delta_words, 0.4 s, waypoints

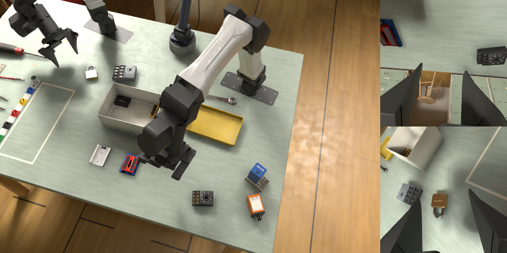R -406 810 712, 55 55 -63, -83 33 -45, 75. L -42 801 336, -18 93 -31, 89 2 -45, 64. Camera 904, 1 87 49, 100 -1 0

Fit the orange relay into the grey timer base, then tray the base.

R right 65 down 20 near 9 tipaway 7 ccw 25 tipleft 13 L right 81 down 8 near 44 tipnear 1 ccw 15
